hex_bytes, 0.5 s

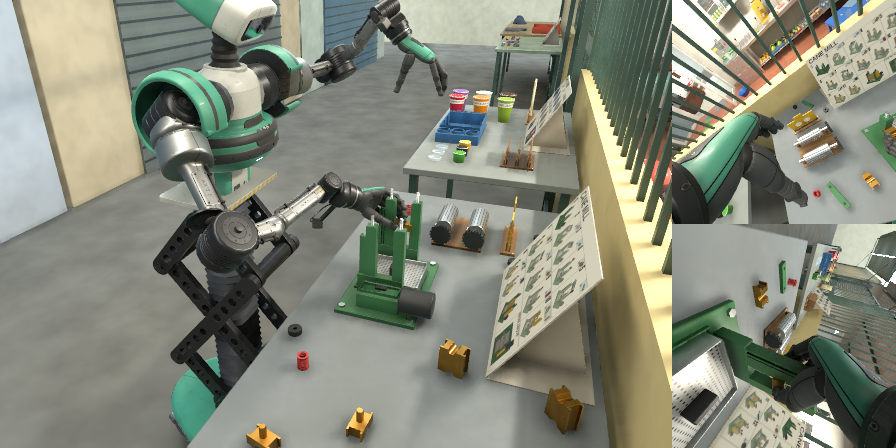R 155 576 1159, 82 49 -29, 27 11 96, 22, tips 14 28 124, 21 67 125, 4 64 124, -12 60 121, -27 64 109. L 221 280 1371, -1 100 0, -96 -1 28, 96, tips 15 12 123, 21 -106 124, 4 -106 125, -13 -107 122, -28 -104 102. Base. Camera 706, 0 44 90, 100 1 0

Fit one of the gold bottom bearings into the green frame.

99E8478E48206C17FCEB58047D08107F880980D800800800800800800800800800800800800800800800000800800800800800800800800800800800800800800800800800800
